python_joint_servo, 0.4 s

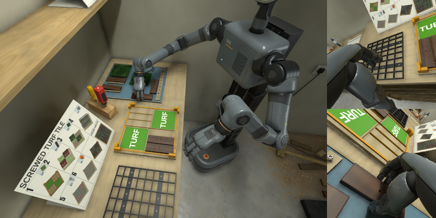R joints 24 49 -27 91 78 -63 -40, 587 -250 891, 0 0 -100, 49 87 0, 45, tips 16 15 124, 26 77 125, 6 77 125, -13 40 66. L joints 7 37 6 134 34 -100 23, 495 321 1093, 0 0 -100, -100 0 0, 96, tips 17 13 122, 29 -106 123, 6 -107 125, -18 -107 121. Torso joints 735. Base. Camera 753 559 1726, -24 -59 -77, -93 38 0
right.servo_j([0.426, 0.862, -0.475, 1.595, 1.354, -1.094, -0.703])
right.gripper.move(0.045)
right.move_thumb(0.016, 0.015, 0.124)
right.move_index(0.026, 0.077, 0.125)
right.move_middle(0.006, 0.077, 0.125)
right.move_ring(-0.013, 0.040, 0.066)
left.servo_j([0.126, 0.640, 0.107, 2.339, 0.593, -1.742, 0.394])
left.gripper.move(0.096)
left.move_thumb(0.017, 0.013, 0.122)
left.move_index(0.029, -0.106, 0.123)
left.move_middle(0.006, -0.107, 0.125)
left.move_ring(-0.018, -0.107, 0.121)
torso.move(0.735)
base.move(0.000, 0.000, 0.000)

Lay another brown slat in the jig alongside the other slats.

right.gripper.move(0.028)
right.move_thumb(0.018, 0.030, 0.122)
right.move_index(0.025, 0.069, 0.124)
right.move_middle(0.006, 0.070, 0.122)
right.move_ring(-0.013, 0.040, 0.061)
